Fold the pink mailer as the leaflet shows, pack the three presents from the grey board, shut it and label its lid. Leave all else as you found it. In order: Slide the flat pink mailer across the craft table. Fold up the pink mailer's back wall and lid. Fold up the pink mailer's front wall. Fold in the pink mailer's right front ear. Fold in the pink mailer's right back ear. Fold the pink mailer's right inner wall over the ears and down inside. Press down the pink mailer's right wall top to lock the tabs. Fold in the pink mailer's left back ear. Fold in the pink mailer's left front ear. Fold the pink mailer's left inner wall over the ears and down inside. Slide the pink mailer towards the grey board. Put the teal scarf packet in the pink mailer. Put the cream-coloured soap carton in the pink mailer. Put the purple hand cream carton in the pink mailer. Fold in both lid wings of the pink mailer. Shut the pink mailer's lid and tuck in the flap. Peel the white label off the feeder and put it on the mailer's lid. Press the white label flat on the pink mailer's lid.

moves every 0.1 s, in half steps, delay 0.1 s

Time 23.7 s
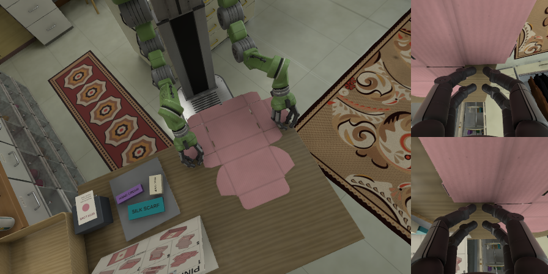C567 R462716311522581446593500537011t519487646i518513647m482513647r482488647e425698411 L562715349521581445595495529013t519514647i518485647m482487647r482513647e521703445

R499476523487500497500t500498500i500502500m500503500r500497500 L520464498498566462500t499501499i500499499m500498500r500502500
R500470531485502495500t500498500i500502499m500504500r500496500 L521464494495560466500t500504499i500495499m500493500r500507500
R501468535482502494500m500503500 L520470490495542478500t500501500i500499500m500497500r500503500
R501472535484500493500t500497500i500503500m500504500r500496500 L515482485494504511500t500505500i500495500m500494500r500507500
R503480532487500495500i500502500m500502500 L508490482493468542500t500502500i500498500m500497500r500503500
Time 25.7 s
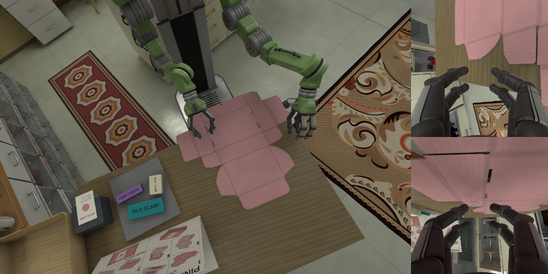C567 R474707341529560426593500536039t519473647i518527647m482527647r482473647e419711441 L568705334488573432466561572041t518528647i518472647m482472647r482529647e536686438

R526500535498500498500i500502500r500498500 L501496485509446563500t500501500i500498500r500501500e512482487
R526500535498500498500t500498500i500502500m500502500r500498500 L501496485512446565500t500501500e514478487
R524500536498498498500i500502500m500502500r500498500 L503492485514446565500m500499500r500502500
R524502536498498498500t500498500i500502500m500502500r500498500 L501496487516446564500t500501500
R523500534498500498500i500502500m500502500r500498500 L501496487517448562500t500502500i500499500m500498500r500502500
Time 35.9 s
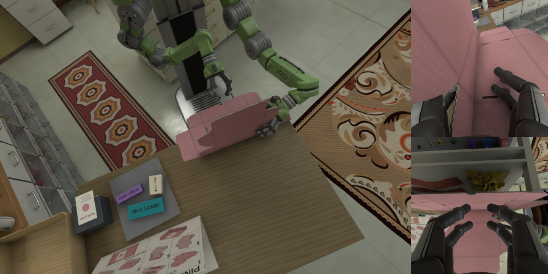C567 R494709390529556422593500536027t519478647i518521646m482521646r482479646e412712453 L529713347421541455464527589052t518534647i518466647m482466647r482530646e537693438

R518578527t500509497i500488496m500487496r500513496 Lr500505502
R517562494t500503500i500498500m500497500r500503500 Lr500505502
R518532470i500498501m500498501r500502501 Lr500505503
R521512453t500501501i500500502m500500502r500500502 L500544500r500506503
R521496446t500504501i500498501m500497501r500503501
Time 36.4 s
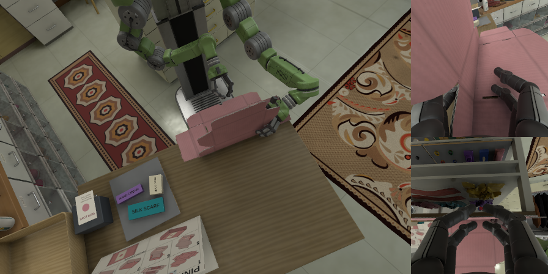C567 R497721393529556422594500535012t519486646i518514646m482513646r482487646e409714454 L529713347421541455463527589052t518534647i518466647m482466647r482531645e537693438

R518470449502500500500i500496500m500496500r500504500 Lr500507503
R516450458t500504500i500496500m500495500r500505500 Lr500508503
R513440465t500506500i500496500m500495500r500505500 Li500502499
R515438462i500496501m500495500r500505500 Lr500509503
R519446453t499505500i500496501m500496500 Li500503499r500511503
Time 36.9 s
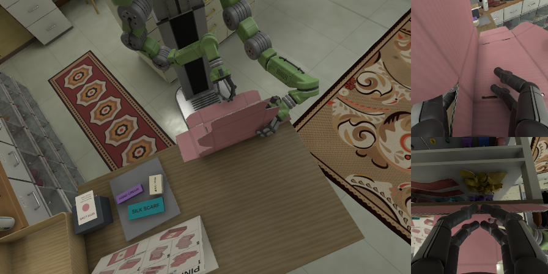C567 R501711383529557423593500536002t519492647i518510646m482508647r482493647e417713451 L529714347421541455463527589052t518534647i518466647m482466647r482530646e537693438

R525458442i500495500
R526474431t500507497i500491496m500490496r500510496 Lr500512503
R526492427502500500500t500516492i500478488m500477488r500523488 Lr500513503
R523512434504500501500t500522487i500470481m500469480r500532480
R522526440509500502500t500524485i500467478m500466476r500535476 Li500503500r500514503
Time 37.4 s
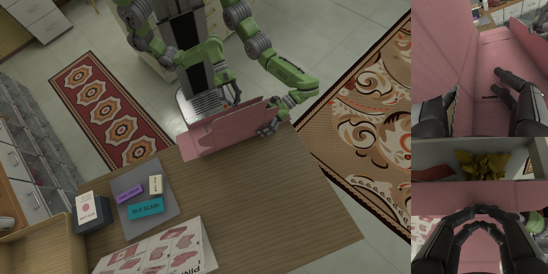C567 R506704369529558424594500535000t519496646i518507646m482505647r482495647e429709445 L529713347421541455463527589052t518534647i518466646m482466647r482531646e537693438

R518532451513500505500t500521487i500470481m500469480r500531480 Lr500515503
R515530462518500506500t500524485i500466477m500465476r500535475
R509524476513500505500 Lr500516503
R506514489 Li500503500r500517503
R498498509489500496500
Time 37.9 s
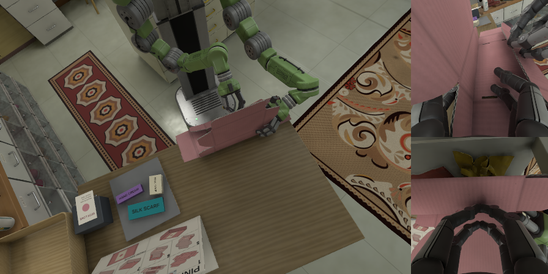C567 R509708362527566430594500535000t519497646i518507646m482505646r482496647e435705439 L529713347421541455463527589052t518534647i518466647m482466647r482530646e537693438

R489484533478500492500 Lr500519503
R479480556482500494500
R472486569491500498500 Lr500518503
R459496578498500500500 Lr500519503
R443506577505500503500
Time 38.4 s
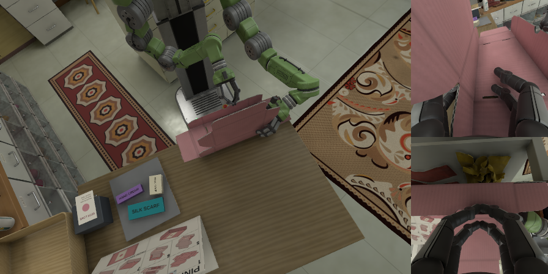C567 R505703373529557423594500535000t519497646i518506646m482505646r482496647e427709446 L529713346421541455463527589051t518534647i518466647m482466647r482532646e537693438

R423516559513500505500 Lr500520503
R407526532520500506500e428502525
R398534501526502509500e437500523
R398538481532504508500 Li500503499r500521502
R401540466538510504500t500522485i500467478m500467476r500534476 Lr500522502
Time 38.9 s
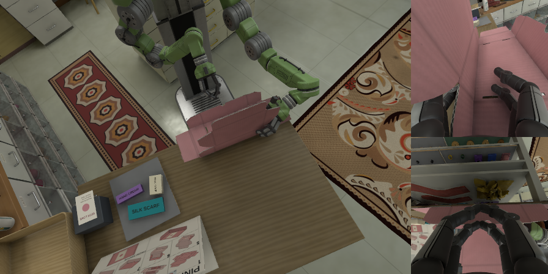C567 R484708386527567431593499536000t519497646i518506646m482505646r482496647e410710454 L529713347421541455463527589052t518534647i518466647m482466647r482532646e537694438

R405542459541516500500t500516490i500476486m500475484r500525484 Lr500522502
R419538456538518498500t500509494i500485492m500485491r500516491 Lr500523502
R440530459532514497500t500502498i500496498m500495497r500505497
R470516474518508498500t500500499i500499499m500498498r500502498
R491508488i500499499 Lr500524502
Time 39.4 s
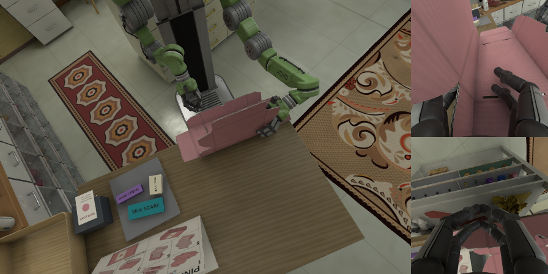C567 R461717378521586453597489523000t519496646i518507646m482506646r482495646e408706457 L529713346421541455463527589051t518534647i518466646m482466647r482532646e537693438

R501504496t500501499 Li500502500
Lr500524502
Lr500525502
hold
R505504493 Lr500525501
R508506490 Lr500526501
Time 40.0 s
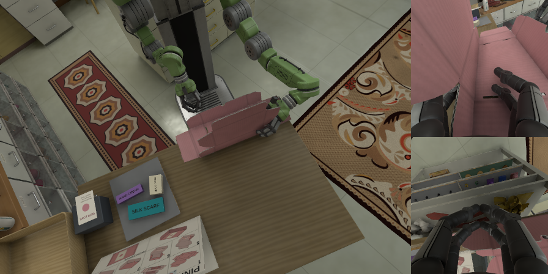C567 R459718377521587455597488522000t519494645i518508646m482507646r482494646e408705456 L530713346421541455463527589051t518534647i518466647m482466647r482532646e537693438

R508508488t500502499
R506506491
Lr500526501
Ri500497499 Lr500527501
hold
R502502489 Li500501500
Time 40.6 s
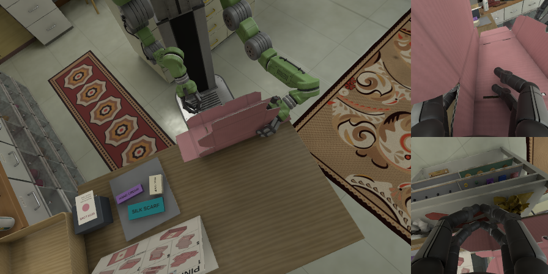C567 R460719376521587455597488522000t519494645i518508646m482507646r482494646e409705456 L530713346421541455463527589051t518534647i518467647m482466647r482533646e537693438

R498504470504500501500
R493504448t500503499 Lr500528501
R482506432506500499500 Li500501499
R476508425509498496500
R485504421515496495500r500503498 Lr500528500
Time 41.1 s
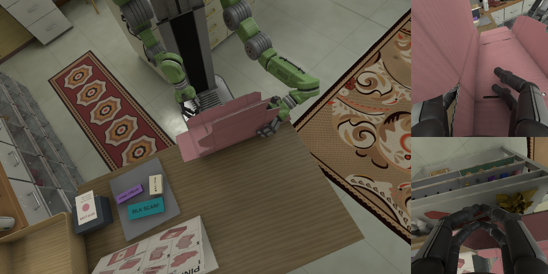C567 R459719370521588457597488522000t519495645i518508646m482507646r482494646e412705450 L530713346421541455463527589052t518534647i518466647m482466647r482533646e537693438

R502496422522496489500 Lr500529500
R524486428533492481500 Li500502500
R541478434539490473500m500497499
R547484433542488465500m500498499 Lr500529500
R545494433540490457500 Lr500529500
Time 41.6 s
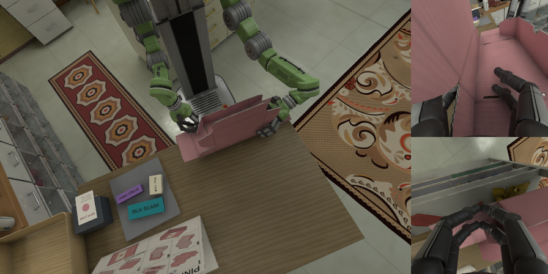C567 R461716351535592481592469523000t519495645i518508646m482506645r482493646e419694427 L530713346421541455463527589052t518534647i518466646m482466647r482533646e537693438

R542502446536490449500
R542506469531492444500
R553510499524494448500t500502499r500503499e491520477 Le491514508
R561510526518496457500
R553510550515496472500m500497499 Lr500528501
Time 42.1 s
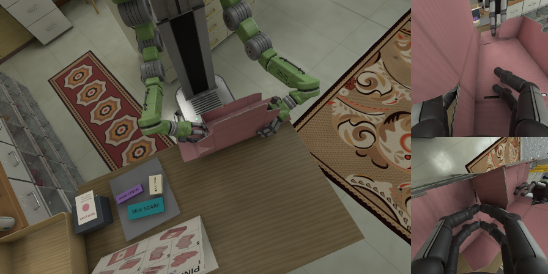C567 R473715342572569511568428514000t519495646i518507646m482507646r482494645e417688409 L530713346421541455463527589051t518534647i518466646m482466647r482534646e537693438

R535504550509498486500
R499496504503502495500 Li500501501
R464488454498506500500 Lr500528501
R433488426498508498500r500504499
R418494421499510496500
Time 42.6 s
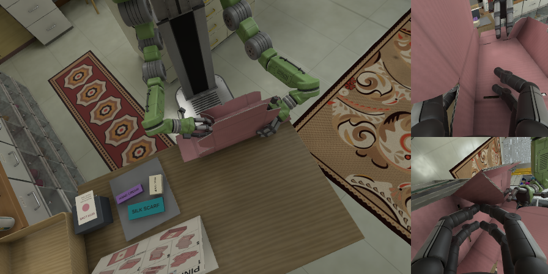C567 R477713346580558515557419510000t519494646i518507646m482507646r482494646e416690411 L530713346421541455463527589052t518534647i518466647m482466647r482533646e537693438

R420498413501514494500 Lr500528501
R439502405501516494500
R467506392501520496500 Li500501499
R497510386499522496500
R530512389499524494500
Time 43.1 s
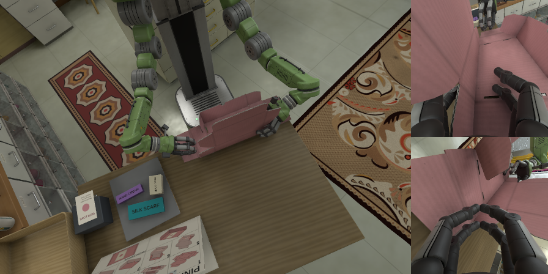C567 R460712323584554505553416503000t519494646i518507646m482507646r482494646e409684395 L530713346421541455463527589052t518534647i518466647m482466647r482534646e537693438

R556514406499524494500
R579514449
R583510495
R549508537499494504500 Lr500527501
R505506562500486508500
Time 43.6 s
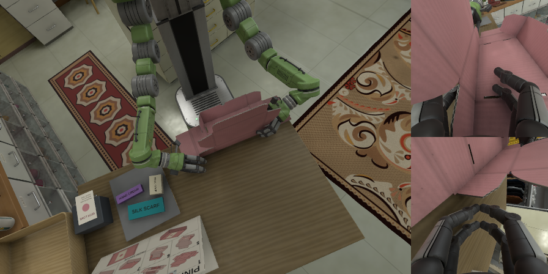C567 R473714306586550494550413496000t519494646i518507646m482507646r482494646e415681386 L530713346421541455463527589052t518534647i518466647m482466647r482534646e537693438

R482504571500480508500
R481502574500478508500
R493502575500474510500
R511502571500472510500
R539502559501472506500 Li500499500
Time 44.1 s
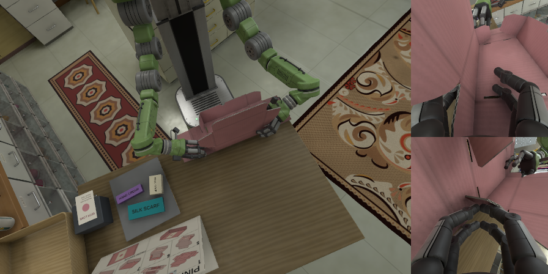C567 R471714324582556507556417506000t519494646i518508646m482507646r482494646e414686396 L530713346421541455463527589051t518534647i518467646m482466647r482534646e537693438

R561500546503476504500
R573500528502484502500 Lr500527501
R572500511
R560500495500502502500 Li500501500
R540502485499508504500 Lr500526501
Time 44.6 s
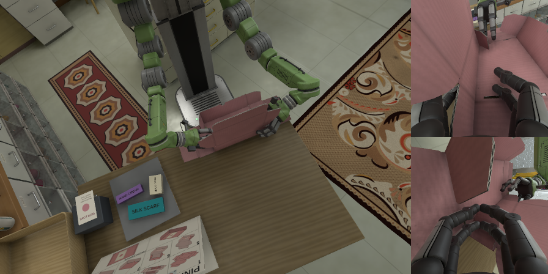C567 R484714335578559520557419515000t519494646i518508646m482506646r482494646e421685397 L530713346421541455463527589052t518534647i518465646m482466647r482534646e537693438

R512502491499510504500
R486502501 Li500501501
R454500495500492498500
R427498485501482494500t500503499 Li500502500
R404496473502488491500
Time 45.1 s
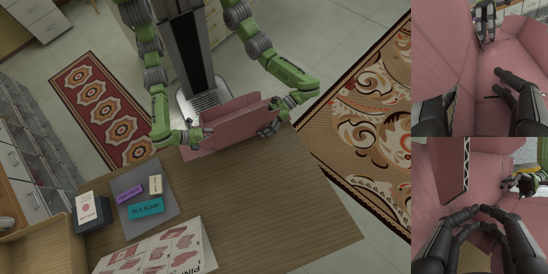C567 R485713335578560518559420514000t519494646i518508646m482507646r482494646e421685398 L530713346421541455463527589053t518534647i518465647m482466647r482533646e537693438

R394496471504502491500 Li500503500
R389494487504514489500
R389496509503522487500
R405496526503524487500 Lr500525502
R429496531504520489500 Li500502499
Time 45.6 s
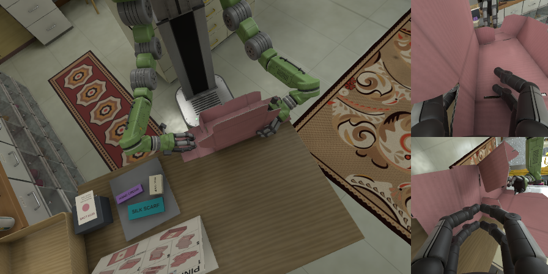C567 R457711331584552515551415510000t519495646i518508646m482507646r482494646e408683398 L530713346421541455463527589052t518534647i518466647m482466647r482534646e537693438

R463498520503512493500
hold
hold
R505504495t500502499
hold
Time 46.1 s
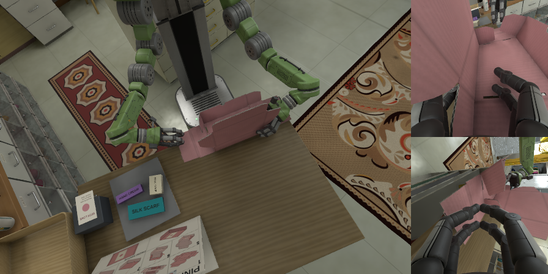C567 R447710336588547507547412504000t519495646i518508646m482507646r482494646e404687406 L530713346421541455463527589052t518534647i518466647m482466647r482533646e537693438

R496504499500500498500 Lr500527501
R468508513500504492500 Li500503500
R439516529501508485500
R420536539502512479500
R426562536503512477500
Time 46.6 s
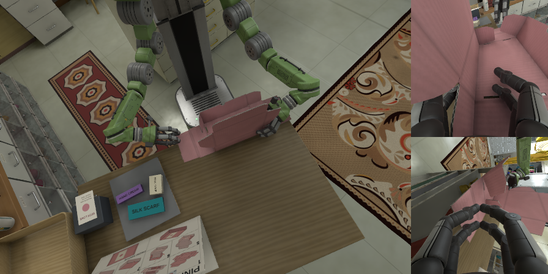C567 R442711338590544506544410503000t519495646i518508646m482507646r482494646e401688410 L530713346421541455463527589052t518534647i518466647m482466647r482533646e537693438

R457594521502510479500
R498606509501506485500 Li500503499
R542588514500502490500 Lr500528501
R563546519501500494500
R550488514501500496500
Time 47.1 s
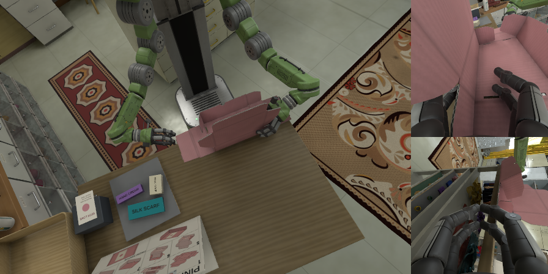C567 R431730345596527498527404500000t519495646i518508646m482507646r482494646e398699417 L530713346421541455463527589051t518534647i518466647m482466647r482533646e537693438

R523442501
R512422489500500498500 Li500502500
R519424484501496496500r500503498
R529426482502492498500t500499499i500499499m500500499r500500499
R537428484500490500500t500495500i500503500m500505500r500495500
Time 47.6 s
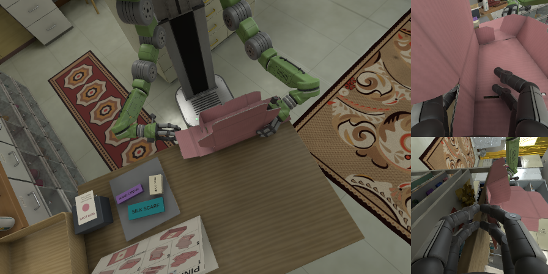C567 R441719347597523499523403500000t519495646i518508646m482507646r482494646e401697420 L530713346421541455463527589052t518534647i518466647m482466647r482533646e537693438

R547432488499488504500t500488501i500510501m500513501r500488501 Lr500528501
R554440493499486506500t500493501i500506501m500510501r500492501
R563448497500486510500t500491501i500511502m500513502r500489501 Lr500529500
R567458500501486514500t500490500i500516501m500511500r500489500
R562474503499486516500t500491500i500517501m500508500r500491500
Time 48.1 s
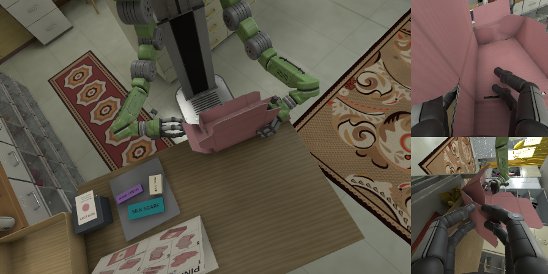C567 R452702345596528509527404503011t519485646i518512645m482517646r482484647e405690415 L530713346421541455463527589052t518534647i518466647m482466647r482533646e537693438

R552488503497486517500t500495500i500515501m500504500r500495500
R531498502i500511501r500499500
Lr500530500
Ri500504501m500499500
Ri500501500r500501500
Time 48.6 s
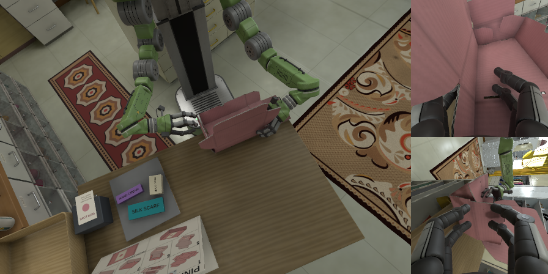C567 R462698347591537517536407507037t519476647i518529647m482525647r482476647e409686411 L530713346421541455463527589052t518534647i518466647m482466647r482533646e537693438

Rt500501500i500499500m500498500
R504502497i500498500m500499500r500501500
Ri500497500
R504502499i500496500
Ri500496500
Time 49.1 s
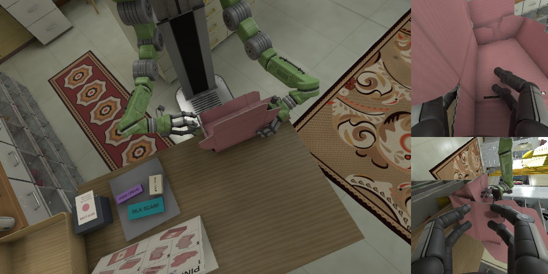C567 R462698347591537517536407507034t519477646i518527647m482523647r482477647e409686412 L530713346421541455463527589052t518534647i518466647m482466647r482533646e537693438

Ri500496500
Lr500531500
Rt500499500m500501500r500499500
R504504497508502509500t500495500i500505501m500505500r500495500
R504502499522506518500t500498500i500502501m500501500r500499500
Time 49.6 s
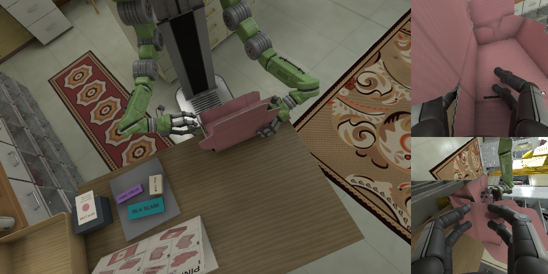C567 R462698347591537517537407506030t519477647i518523646m482524647r482476647e409686412 L530713346421541454463527589052t518534647i518466647m482466647r482533646e537693438

R505500503536512527500t500495500i500508501m500505500r500495500
R505500505543514532500t500496500i500509501
R508500507547514531500t500494500i500512500m500506500r500494500
R508500507549514527500t500495500i500512500m500505500r500495500e509470486
R506502509544512517500t500496500i500510500m500505500r500495500e506482489 Lr500532499
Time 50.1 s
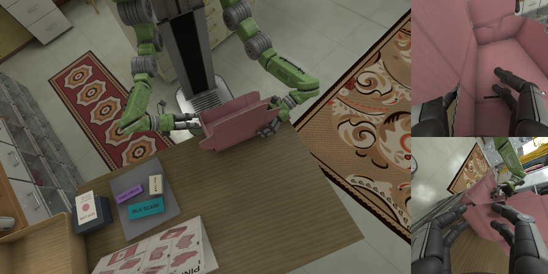C567 R462698349583551524556423471046t519469647i518531647m482530647r482470647e410679410 L530713346421541454463527589052t518534647i518466647m482466647r482533646e537693438

R507504513539510508500t500496500i500509500e503492495 Le493520508
R507508515533510499500t500495500i500510499m500506500r500494500e498504502
R509510514530512489500t500495500e496522509 Le493520508
R511508514531512481500t500495500i500508499m500506500r500494500e495526513
R515510515532510477500t500496500i500506500e495526515
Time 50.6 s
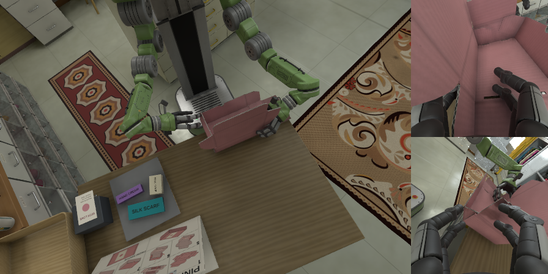C567 R463699354585543531552437443065t519463647i518543646m482537647r482463647e411678410 L530713346421541454463527589052t518534647i518466647m482466647r482534646e537693438

R519512514530510467500t500495500i500507500m500506500r500494500e495534517 Lr500531500e491516508
R525512511529510455500m500504500r500496500
R524512507523510454500t500494500i500507500m500506500r500494500
R523510501515506462500t500495500i500501500m500503500r500497500
R520506498505504476500t500494500m500508500r500494500
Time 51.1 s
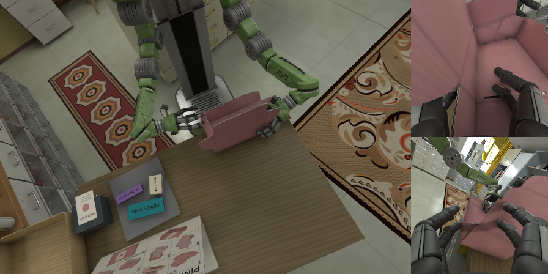C567 R468699357595505529526440425080t519456647i518552646m482542646r482456647e410687414 L529713346421541454463527589052t518534647i518466647m482466647r482533646e537693438

R517504494498502490500t500499500i500494501m500506500r500498500
R513502493493502497500t500501500
R511500492490502500500t500501500i500498501r500499500
R511500492490502502500t500504500i500495500m500496500
R512502489489502504500t500507500i500490500m500489500r500511500 Lr500531500
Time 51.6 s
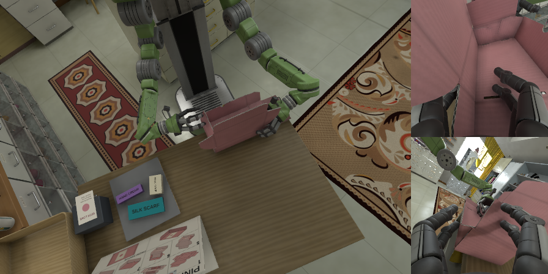C567 R470699356596498527519435426078t519454647i518547647m482548646r482451647e410690415 L530713346421541454463527589052t518534647i518466647m482466647r482534646e537693438

R512502491489502506500t500514499i500479498m500478499r500523499
R514500491490504512500t500522497i500469494m500467495r500536494
R517498494493504526500t500510499i500486498m500481498r500519498
R522498497495504542500t500496501i500507501m500501501r500499500
R522496499496504550500t500487502i500519503m500513502r500491501
